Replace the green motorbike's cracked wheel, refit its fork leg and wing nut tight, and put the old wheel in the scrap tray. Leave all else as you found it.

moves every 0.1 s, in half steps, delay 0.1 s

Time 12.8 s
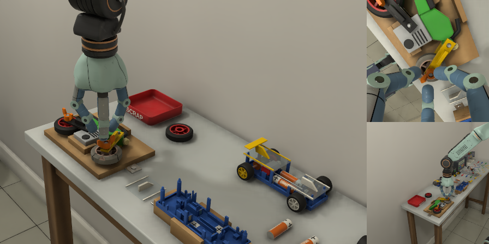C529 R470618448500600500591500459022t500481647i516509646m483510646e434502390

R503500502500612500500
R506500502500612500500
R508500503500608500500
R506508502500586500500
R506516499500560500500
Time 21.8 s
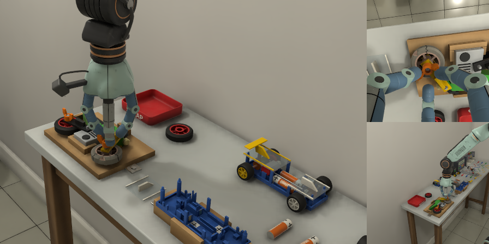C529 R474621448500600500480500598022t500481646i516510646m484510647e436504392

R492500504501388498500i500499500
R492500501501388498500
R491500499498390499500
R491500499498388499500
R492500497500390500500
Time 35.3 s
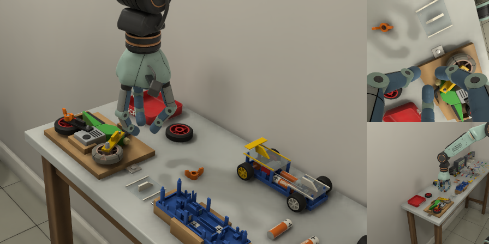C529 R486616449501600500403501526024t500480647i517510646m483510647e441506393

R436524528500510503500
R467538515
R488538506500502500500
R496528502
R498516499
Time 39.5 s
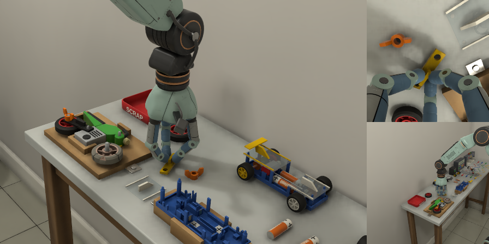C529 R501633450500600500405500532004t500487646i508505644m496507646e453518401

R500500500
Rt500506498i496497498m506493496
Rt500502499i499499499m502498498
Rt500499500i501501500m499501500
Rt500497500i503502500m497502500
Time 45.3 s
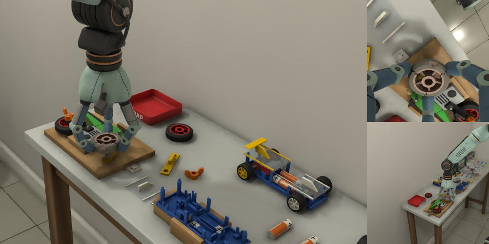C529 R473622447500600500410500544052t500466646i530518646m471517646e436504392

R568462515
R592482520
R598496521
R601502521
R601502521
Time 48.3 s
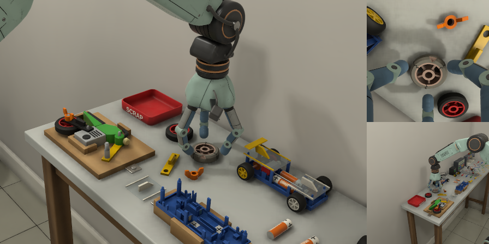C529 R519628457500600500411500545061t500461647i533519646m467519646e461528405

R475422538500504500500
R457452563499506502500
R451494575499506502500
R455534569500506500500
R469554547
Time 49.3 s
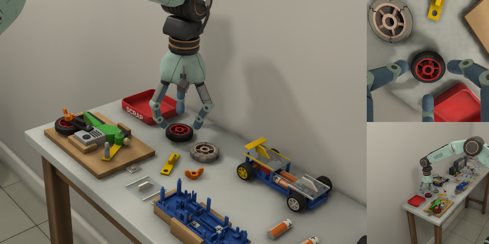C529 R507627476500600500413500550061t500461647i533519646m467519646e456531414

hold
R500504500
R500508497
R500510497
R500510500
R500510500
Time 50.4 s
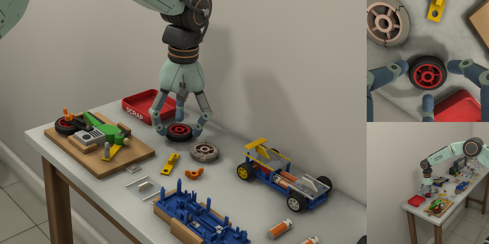C529 R506631476500600500413500550061t500461647i533519646m467519646e456532414

R500510500
R500510500
hold
hold
hold
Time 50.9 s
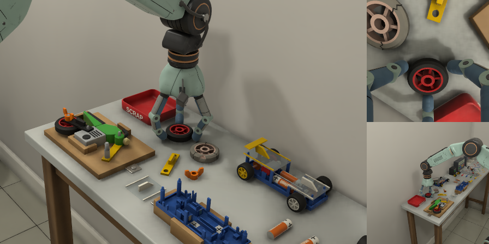C529 R506633476500600500413500550061t500461647i533519646m467519646e457533415

Rt500505500i496498500m504498500
hold
Rt500505500i496498500m504497500
Rt500501500i499500500m500499500
Rt500504499i495497499m504497499
Rt500507498i491494497m509495497
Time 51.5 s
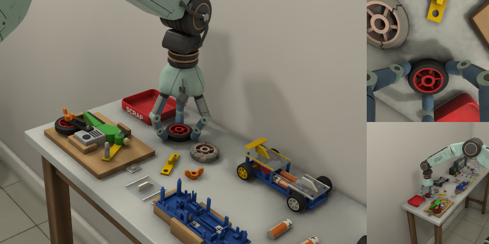C529 R506633476500600500413500550055t500465647i531518647m469518647e457533415

Rt500509497i488493496m512493496
Rm511494497
Ri490493497
hold
hold
R500478500
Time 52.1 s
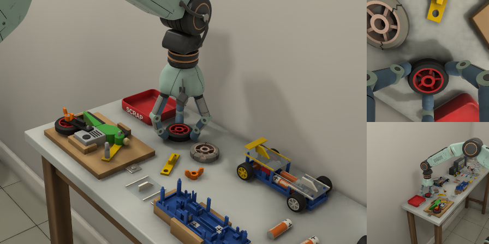C529 R506633476500600500413500550052t500466646i530517646m470517646e457533415

R498452499
R492426494
R483414485
R462426467
R440452449499498502500
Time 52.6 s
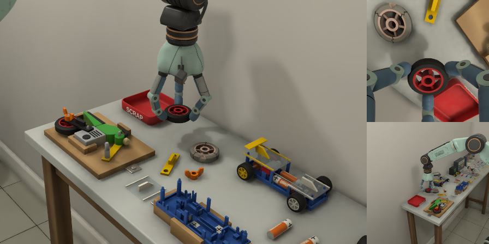C529 R505619474500600500413500550052t500466646i530517646m470517646e453526411

R427476440499496502500
R425492436499496502500
R422500434499496502500
R422502437499496502500
R426508439500496500500
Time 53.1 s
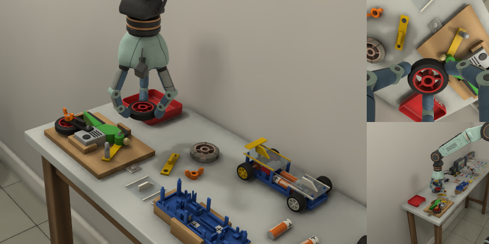C529 R486613458500600500412500547052t500466646i530517646m470517646e441508396

R435516446500496500500
R460530466
R487538488
R498526499
R500510500
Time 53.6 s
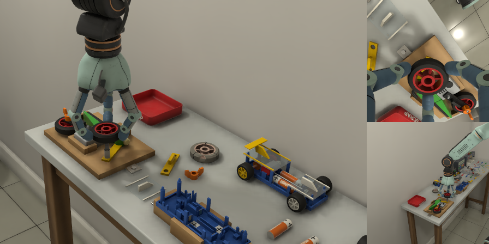C529 R472618446500600501411500545052t500466646i530517646m470517646e435502389

hold
hold
hold
R500504500
R500508500
R500510500
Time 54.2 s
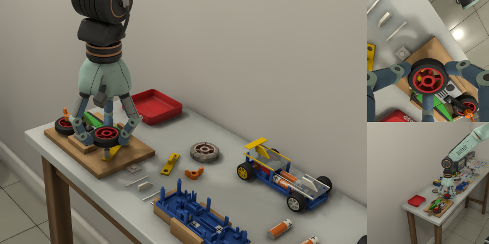C529 R472620446500600500411500545052t500466646i530517646m470517646e435502390

R500510500
R500512500
R500512500
R500510500
R500510500
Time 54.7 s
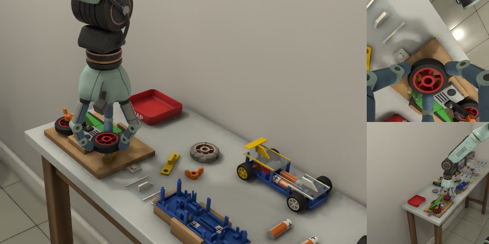C529 R472623446500600500411500545052t500466646i530517646m470517646e436503391

R502510501
R502510501
R500510500
R500512500
R500512500
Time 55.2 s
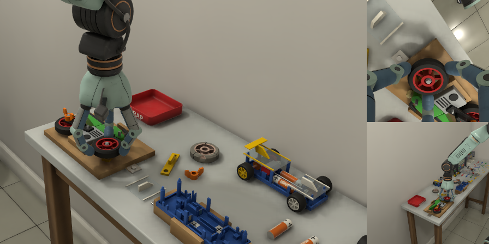C529 R473626446500600500411500545052t500466646i530517646m470517646e437505393

R500510500
R500510500
R500510500
R500506500
hold
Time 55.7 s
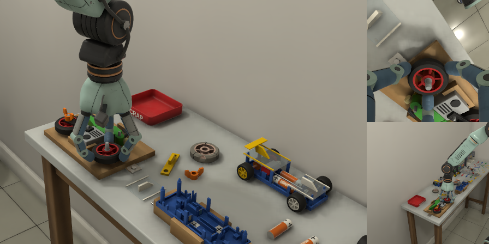C529 R473629447500600500411500545052t500466646i530517646m470517646e438506394

hold
Rt500504499i494497499m505497499
Rt500501500i499500500m501500500
Rt500498500i502501500m498501500
Rt500497500i503501500m497502500
Rm498501500
hold
R500492500t500499500i501501500
R500476500t500499500m499500500
R500464500
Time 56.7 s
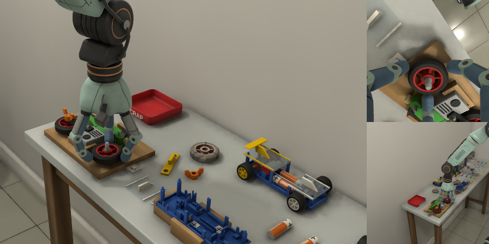C529 R473628446500600500411500545060t500462646i533519647m467519646e438506394

R499462502
R499470502
R500484500
hold
hold
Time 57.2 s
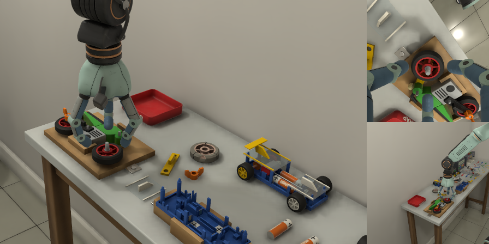C529 R472621447500600501411500545061t500462646i533519647m467519646e435503390

R509480501497498500500t500505500i495497500m505497500
R520462502497496500500t500511500i490494500m510494500
R553468506500492500500t500511500i490494500m510494500
R583486508500488500500t500511500i489494500m510494500
R601500511500486500500t500502499i497498499m503499499
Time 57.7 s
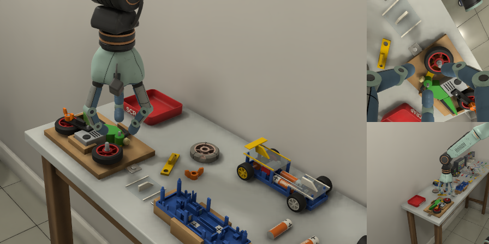C529 R480615447500600500409500541039t500472646i524514647m476514647e436503390

R598512511500486500500t500505498i493496497m507496497
R580536509501488498500t500501500i499499500m501500500
R555560505500492497500t500504500i495498499m504498499
R530562502t500505499i493496498m507496498
R510550503t500502501i499500501m501499501
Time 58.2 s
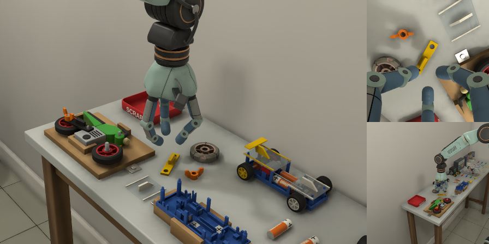C529 R501624450499600499405500531026t500478646i517510645m482510645e449513398

R500526500t500500501i500500501m500500501
Ri503502502m497502502
R500500500i502501501
hold
hold
R500504500502498501500
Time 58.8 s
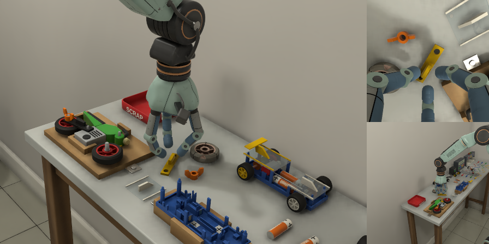C529 R502629450500600499405500531025t500480646i517510646m482510646e452516400

R501508498502496501500
R501510498
R501510498
R500510500
R500510500
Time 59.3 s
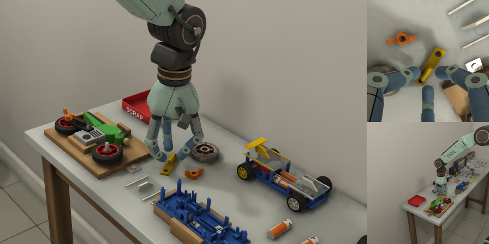C529 R502631450499600500405500530025t500480646i518510646m482510646e453517400

R500510500
R500508500
hold
R500502500
hold
hold
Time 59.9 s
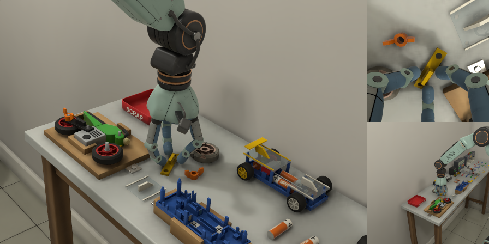C529 R502633450500600500405500530025t500480646i518510646m482510646e453518401

Rt500504500i496498500m504498500
hold
Rt500504500i496497500m504498500
Rt500504500i496497500m504498500
Rt500504500i496497500m504498500
Rt500504500i495497500m504498500
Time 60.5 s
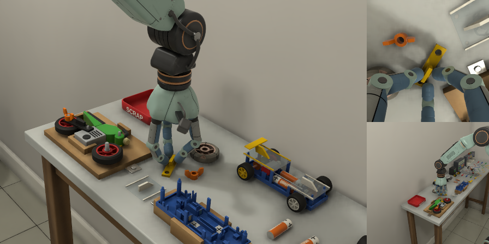C529 R502633450500600500405500530014t500485646i513507647m487508646e453518401

Rt500499500i500500499m504498500
Rm504497500
Ri501500499m504497500
Rm504497500
Rt500502499i499499499m501499499
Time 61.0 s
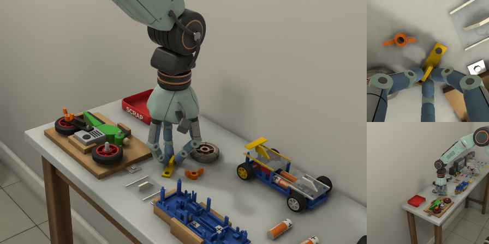C529 R502633450500600500405500530009t500484647i512507646m493505647e453518401

Rt500506497i494497497m504498497
Rt500509496i491494495m507495495
Rt500509496i491495495m508494494
Rt500507497i494496497
Rt500507497
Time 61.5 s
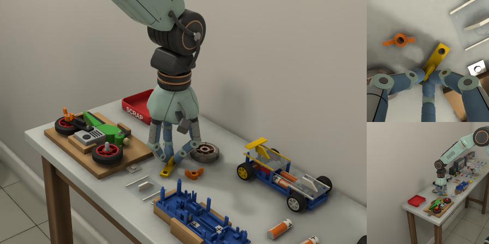C529 R502633450500600500405500530003t500487645i508505644m495504645e453518401

Ri494496496
Rm506494496
hold
R500496500
R500474500
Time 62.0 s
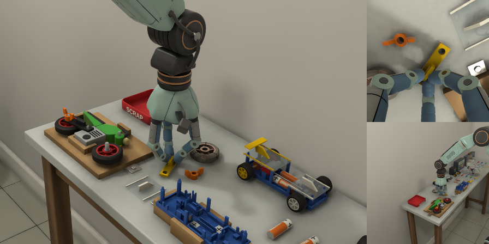C529 R502633450499600500405500530003t500487646i507505644m495504645e453518401

R497448500
R486424502
R470414508
R440436518
R412470526
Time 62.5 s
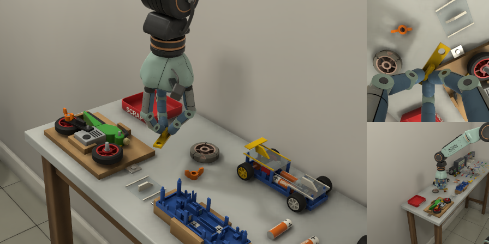C529 R497616451500600500405500530003t500487646i507505644m495504645e447511396

R398492528
R402504526
R436522518
R470536508i494496497m506493496
R490526503
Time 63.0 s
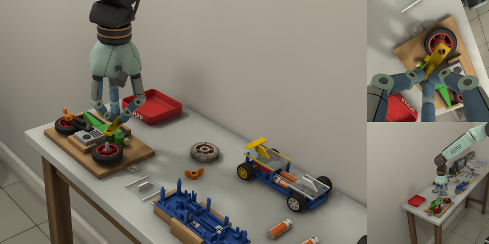C529 R475617457500600500405500530003t500487646i507505644m495504645e437506395

R497510500
hold
hold
hold
R500504500500498500500
R500508500500494500500
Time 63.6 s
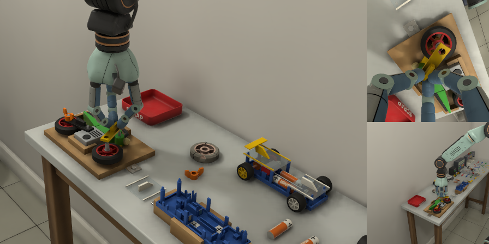C529 R475619457500600500404500530003t500486646i507505644m494504645e438507397

R500510500
R500508500
R500508500
R500510500i494495496m505493496
R500510500
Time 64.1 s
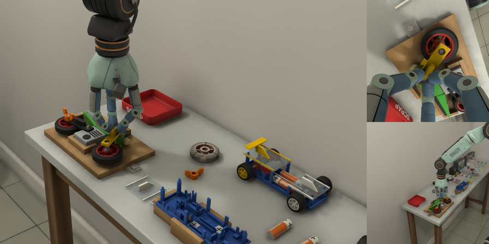C529 R475622457500600500404500527003t500486646i507505644m494504645e438507397

R500510500
R500510500
R500510500
hold
hold
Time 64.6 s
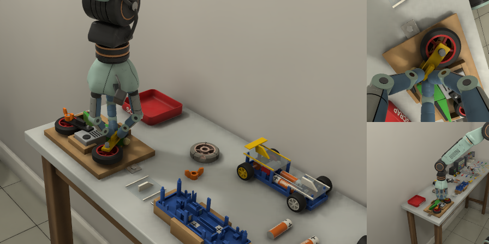C529 R475624457500600500404500527003t500486646i507504644m494503645e439508399

hold
Rt500506497i495496496m504495497
Rt500502499i498499499m501498499
Rt500499500i501501500m499501500
Rt500497500i503502500m497502500
Rt500495500i505502500m495502500
Rt500490500i509505501m486507500
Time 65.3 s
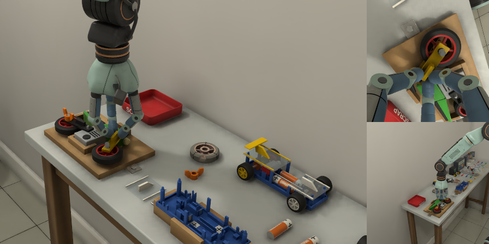C529 R475624457500600500404500527007t500484646i508506644m493505646e439508399

Rt500494500i509505502m489506501
Ri507504502
R500496500m497502501
R500476500i502501501
R505458496500508500500
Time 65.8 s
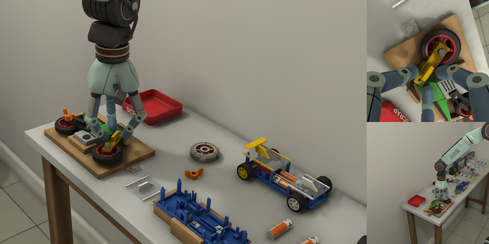C529 R475624457500600500404500527028t500476646i518511646m481511646e439508398

R525458486500538500500
R546470477500568500500
R558484471500584500500
R562496468500588500500
R562500468500588500500
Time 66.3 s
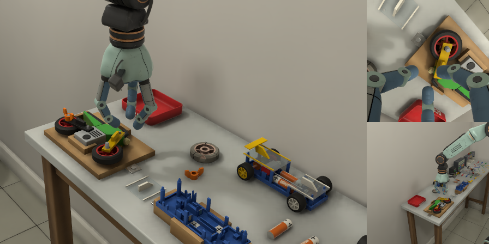C529 R483615453500600500424500565029t500476646i519511647m481511647e439506394

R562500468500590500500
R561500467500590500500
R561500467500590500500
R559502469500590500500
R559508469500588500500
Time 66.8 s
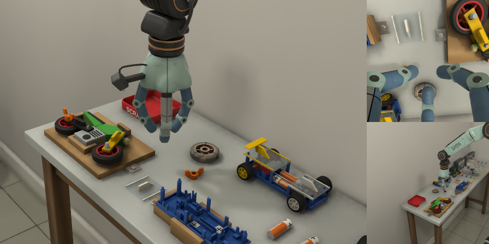C529 R500615444500600500499500600029t500476646i519511647m481511647e446508392

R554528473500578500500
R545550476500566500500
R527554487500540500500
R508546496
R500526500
